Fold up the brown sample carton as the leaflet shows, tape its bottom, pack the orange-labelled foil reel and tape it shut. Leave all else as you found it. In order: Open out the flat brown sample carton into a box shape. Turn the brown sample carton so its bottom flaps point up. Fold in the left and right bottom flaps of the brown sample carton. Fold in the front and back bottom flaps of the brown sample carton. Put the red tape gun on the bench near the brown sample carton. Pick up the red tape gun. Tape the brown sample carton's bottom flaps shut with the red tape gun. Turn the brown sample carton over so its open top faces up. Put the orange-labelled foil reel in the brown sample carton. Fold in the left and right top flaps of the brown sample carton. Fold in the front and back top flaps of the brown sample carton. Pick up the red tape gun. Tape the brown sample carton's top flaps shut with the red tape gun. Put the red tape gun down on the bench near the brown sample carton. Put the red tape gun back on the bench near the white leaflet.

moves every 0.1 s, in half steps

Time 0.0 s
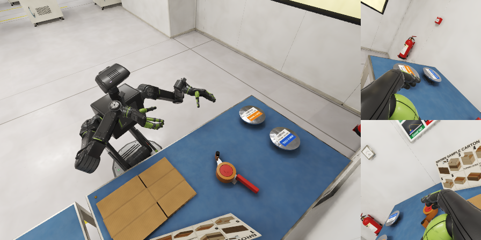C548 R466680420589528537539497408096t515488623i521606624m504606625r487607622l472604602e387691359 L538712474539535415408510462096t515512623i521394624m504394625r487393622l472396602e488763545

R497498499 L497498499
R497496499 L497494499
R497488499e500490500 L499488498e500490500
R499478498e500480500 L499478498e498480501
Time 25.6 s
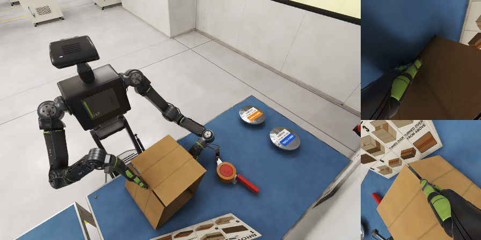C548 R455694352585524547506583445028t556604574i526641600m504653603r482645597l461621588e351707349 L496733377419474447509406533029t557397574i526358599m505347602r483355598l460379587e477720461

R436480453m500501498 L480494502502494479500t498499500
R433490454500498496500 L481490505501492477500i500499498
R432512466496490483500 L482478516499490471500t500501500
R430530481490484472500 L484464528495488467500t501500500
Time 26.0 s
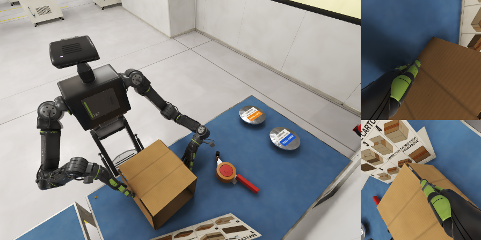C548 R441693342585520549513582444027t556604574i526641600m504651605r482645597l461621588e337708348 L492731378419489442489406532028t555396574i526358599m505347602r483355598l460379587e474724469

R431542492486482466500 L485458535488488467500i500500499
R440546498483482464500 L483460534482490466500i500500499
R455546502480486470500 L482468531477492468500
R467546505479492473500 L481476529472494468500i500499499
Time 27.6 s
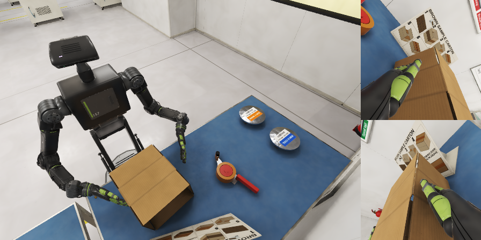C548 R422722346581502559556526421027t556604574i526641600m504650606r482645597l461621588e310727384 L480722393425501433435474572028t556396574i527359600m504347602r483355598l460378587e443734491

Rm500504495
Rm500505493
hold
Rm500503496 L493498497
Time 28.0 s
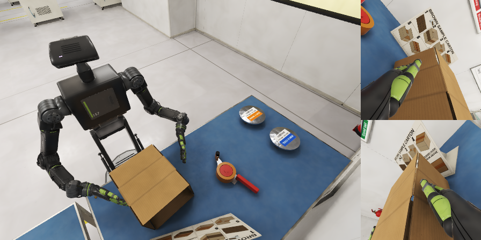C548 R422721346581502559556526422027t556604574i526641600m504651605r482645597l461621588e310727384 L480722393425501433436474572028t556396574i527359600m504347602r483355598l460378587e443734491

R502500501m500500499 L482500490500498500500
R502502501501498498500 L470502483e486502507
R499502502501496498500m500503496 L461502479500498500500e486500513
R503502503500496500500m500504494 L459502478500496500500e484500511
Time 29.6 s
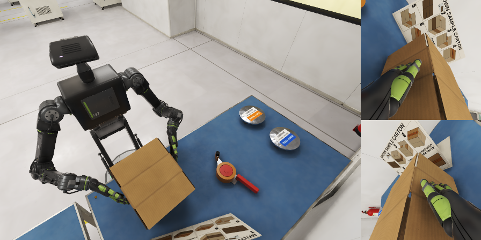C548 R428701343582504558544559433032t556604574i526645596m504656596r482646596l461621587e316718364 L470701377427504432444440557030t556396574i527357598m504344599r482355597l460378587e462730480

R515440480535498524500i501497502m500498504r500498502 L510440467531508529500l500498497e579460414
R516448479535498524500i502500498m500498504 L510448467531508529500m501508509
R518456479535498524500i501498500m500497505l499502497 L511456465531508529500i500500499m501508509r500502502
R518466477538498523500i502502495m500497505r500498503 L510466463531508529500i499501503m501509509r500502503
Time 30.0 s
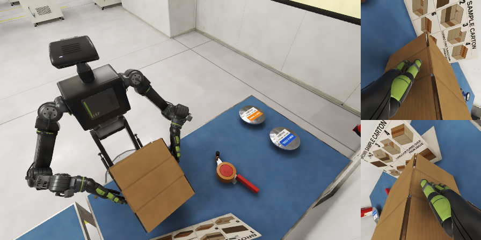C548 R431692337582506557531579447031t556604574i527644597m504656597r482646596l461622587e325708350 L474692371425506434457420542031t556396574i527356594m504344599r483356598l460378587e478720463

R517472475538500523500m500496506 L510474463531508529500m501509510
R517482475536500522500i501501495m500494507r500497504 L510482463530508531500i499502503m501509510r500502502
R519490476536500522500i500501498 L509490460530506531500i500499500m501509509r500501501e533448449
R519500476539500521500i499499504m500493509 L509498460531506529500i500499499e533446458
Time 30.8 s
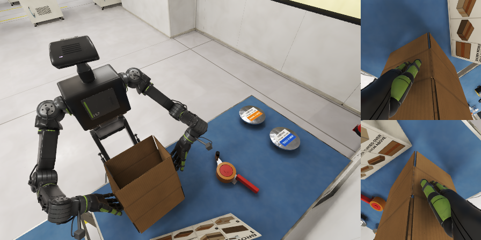C548 R437693322581509558490600498032t556604574i528645594m505657598r482645597l460621587e345693339 L482693354419508442497400491030t556396574i526357597m504345600r482355597l460379587e492698442

R517538481535502515500i498497504m500491510 L504538465526502526500
R512536488528502512500r500497504 L498536473519502521500m500511511
R509528499518502503500i498498502m500491510 L492526483509500515500
R501516503 L496514498
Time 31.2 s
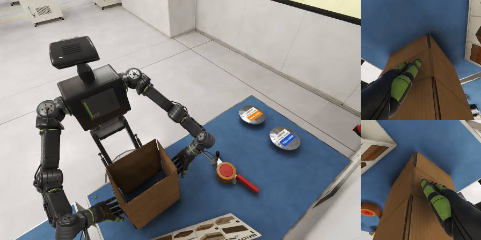C548 R439701317580508559478596516031t556604574i527644596m504656599r482644599l460621587e352690338 L484701349417508445508404473030t556396574i526357597m504345600r482355598l460378587e490693434

R488502497m500491510r500498502 L509502510m501512512
R475494487502502494500i499497503m500490510r500498502l500502497 L520494519
R464488482501502494500i500500501m499492508r500501498 L527486527494498504500r500499499e519488521
R459468489493502491500i501501499m499498503r500503497 L526468535488498497500m499500500e527488538
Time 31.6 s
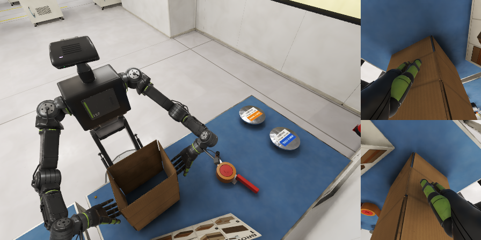C548 R434701314581506559481597517025t556604574i526642598m504646609r483642601l460621587e349690338 L488701352417506444510404475024t556396574i526357597m505357612r483356598l460378587e492692438

R459434509479500484500m500505495 L508434543476500485500m499492493e526500550
R462410527468500478500i501502498m500507493r500502498 L488410547468500478500m499491491e522506555
R462404538465500474500i501502497m500506493 L481402549465500476500m500493493
R464406537467500475500i500502497 L480408546464500478500m500497496
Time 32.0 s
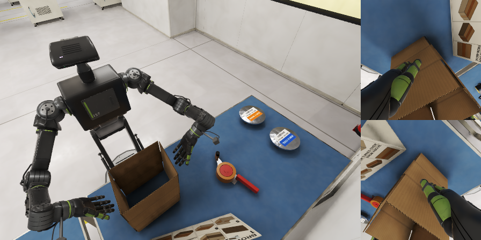C548 R426684318582506557496600496029t556604574i527643598m504652603r482645598l461621587e337691338 L487684361418506443495400497029t556396574i526357597m504348604r482355598l460378587e497693450

R465412535466498477500 L481412544464500478500
R469420532468498478500i500502497 L483420540468500478500
R473432527472500479500 L485432535471500481500
R481454520480500485500i500503497 L489454526480502487500
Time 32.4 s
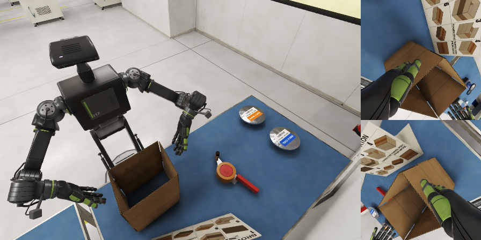C548 R419667325583506556512595472028t556604574i526641600m504653602r482645598l461621587e328690338 L483667370419505441479404521029t556396574i526357597m504347602r482355598l460378587e500692458

R491476511 L494476515
R498494504i500503497
Ri501502497
hold
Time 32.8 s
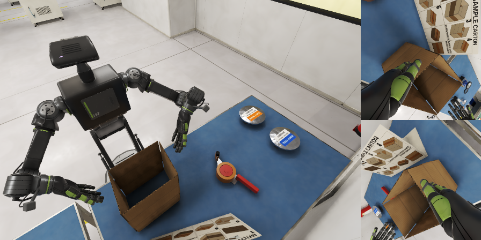C548 R418664326583505555515594469030t556604574i526644597m504653602r482645598l461621587e327690338 L483664372419505442476406524029t556396574i526357597m504347602r482355598l460378587e500691459

hold
Ri500501498
R497496503i500501498 L496498505
Ri500501498
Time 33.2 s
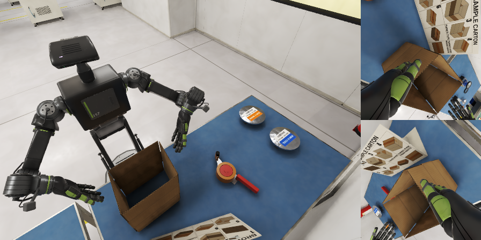C548 R418664326583505556515594469029t556604574i527642599m504653602r482645598l461621587e327690338 L483664372419505442477406524029t556396574i526357597m504347602r482355598l460378587e500692459

hold
hold
R523514497500496500500 L485514478500496500500
R547530496500494500500 L469528456500494500500
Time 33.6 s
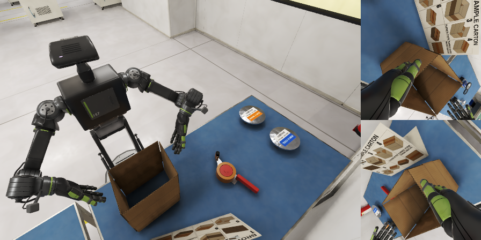C548 R421666326582505557515594469028t556604574i527641600m504653602r482645598l461621587e329690338 L480667368420505440476406524029t556396574i526357597m504347602r482355598l460378587e500692458

R551524507 L463524456
R543512521 L460512465
R537504531 L459504474498498499500
R532502531 L459502478
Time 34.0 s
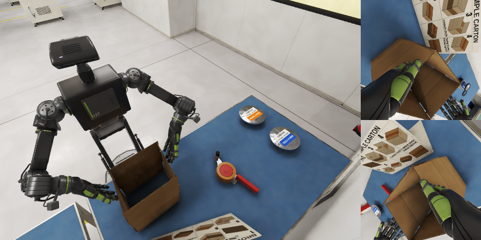C548 R431669330582505558516594469029t556604574i527641600m504654601r482645598l461621587e335692338 L472670360421505439475406524030t556396574i526357597m504346601r482355597l460378587e497695453

R521502522 L475500487
L489500495
R503500503501498498500i500503496m499498503
Ri500503495m499497504
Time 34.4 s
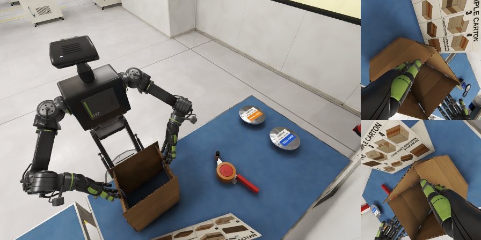C548 R433670331581506558515594468030t556604574i527641600m505656599r482645598l461621587e337692338 L471670359421506439474406523030t556396574i526357597m504345600r483354596l460378587e496695451

Ri500503495 Lm500502503r500502502
R502500505i500501498 L493500497
R515508515m499496504 L481506489m500503504
R529518523i500500499m499496505 L467516479r500502503
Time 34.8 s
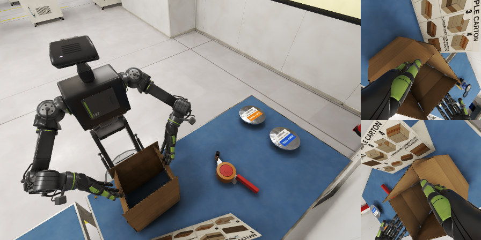C548 R435671333582507557515593468029t556604574i526640601m506655600r482645598l461621587e338693338 L468671358421507439474406523030t556396574i526357597m504345601r482355597l460378587e496695450

R537534529i500501499m498495506 L460534472
R539548532i500501499m497495505 L458548471m500503504
R533560530m495496504 L465558476
R524564521i500502498 L474564484m498502502r500499499
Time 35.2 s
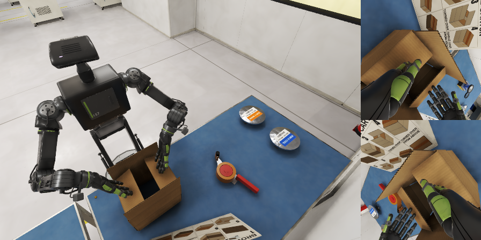C548 R442681338581507558515593467027t556604574i526641601m506651604r482645598l460622587e341698341 L461681352421507439474406524029t556396574i526357597m507347603r483356599l460378587e492700448

R515564515m496498503 L481564489m497502502
R512558514i500502498 L485558494m497500500
R506538507i500501498m500502498 L492538499m498501501r499502501
R499510502m502503496r498502498 L498510504
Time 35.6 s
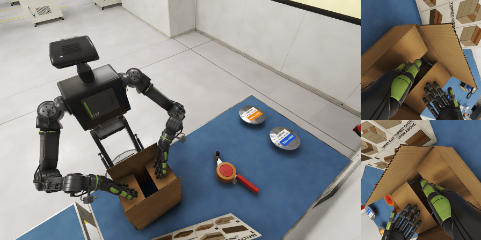C548 R444690339581506558516594469027t556604574i526642599m502651605r484643600l460622587e340704345 L459690351421505439475406524028t556396574i526357597m505350606r483358600l460378587e489706450

R489472495r497502497 L508472508r498500499
R481440489i500501499 L518440514r498497496
R475418483i500501499m501502498r498502497 L524418519m499498498r498495495
R473410482 L525410522m499498497r499496495
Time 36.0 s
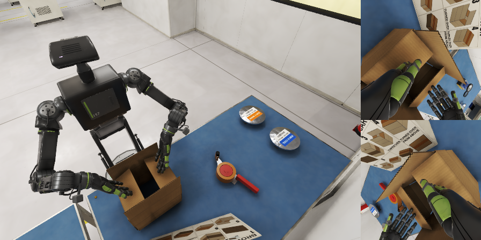C548 R440677336581505558516594469028t556604574i526641600m505653602r481645597l460622587e340698342 L463677354421505439475406524028t556396574i526357597m504350606r481354596l460378587e492701449

R471406481i500501498m500502498r501500500 L527408523m500496495r500499499
R469406480i500502497m499500500 L529410523r501501501
R472420484 L525422522r501501502
R477436488 L519436517
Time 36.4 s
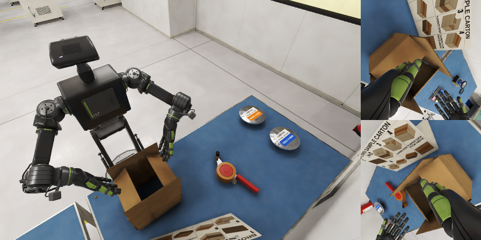C548 R435660332581505558516594469029t556604574i526643598m504653602r482645597l460622587e341687336 L469661358421505439476406524029t556396574i526357597m504347602r482355597l460378586e497690446

R487464494 L510464511m501500500l500499498
L502486505
R499498502 Ll499498497
Ll499498497
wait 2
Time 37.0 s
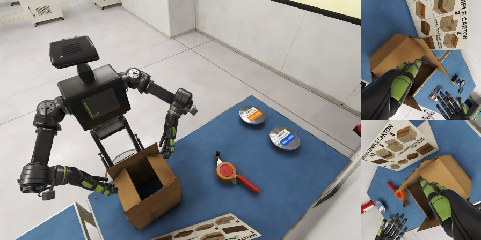C548 R433656331581505558516594469029t556604574i526643597m504653602r482645597l460622587e342684335 L470656359421505439476406524029t556396574i526357597m505347602r482355598l460379587e498687445

Rt504498501
Rt523479509i499496503m500497502r501499501 L499498502
Rt529446525i497492506m500491505r502496504l501503497
Rt509414537i495491507m500486505r504491506l504503497
Rt467397532i496491506m500482503r504491505l507503497
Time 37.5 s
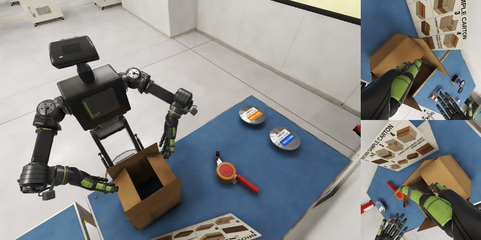C548 R433656331581505558516594469055t581573590i524637602m504647606r484642599l461623585e342685335 L470656359421505439476406524029t556396574i526357597m505347602r482355598l460379588e498687445

Rt436411512r503491503l507501499
Rt445443497
Rt466472489i500499501m500498500r501497501
Rt487488492
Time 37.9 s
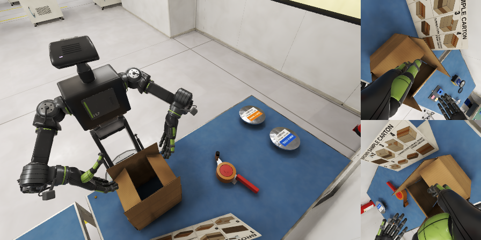C548 R433656331581505558516594469096t520468612i521630606m504631608r487632604l468625584e342685335 L470656359421505439476406524029t556396574i526357597m505347602r482355598l460379588e498687445

Rt496495494
Rt497498497 L498498504500502500500
R501502498491488496500t499500499 L491498511497512492500
R506506496478476490500 L482498521494522484500
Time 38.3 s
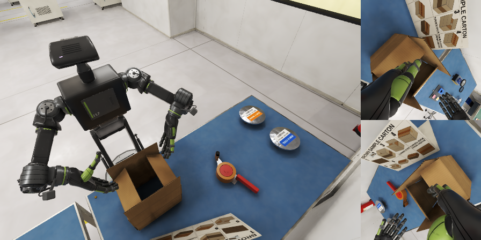C548 R433656331579506561518593467096t515464606i521630607m504631608r488631605l469625583e342684335 L469656360419506442475407526029t556396574i526357597m505347602r482355598l460379588e498687445

R509510493468466488500 L476502531491532476500
R512512492461458485500 L471502537486540472500
R512512492459454484500 L472502540487542470500e509484508
R514512493457454484500 L474504541487544470500e514476513
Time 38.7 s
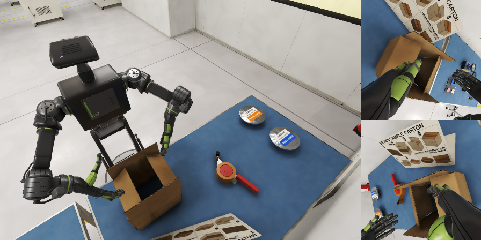C548 R435660330559518579540578452096t515464606i521630607m504631608r488631605l469625583e347683335 L463658368408519465466416542029t556396574i526357597m505347602r482355598l460379588e500685446

R513512495457454484500 L475506542487544470500e518470519
R513510495458454482500 L477506542487544470500e515470515
R515510496458454482500 L480506541487542468500e515466515
R516512498457456484500 L480508541487542468500e513468514
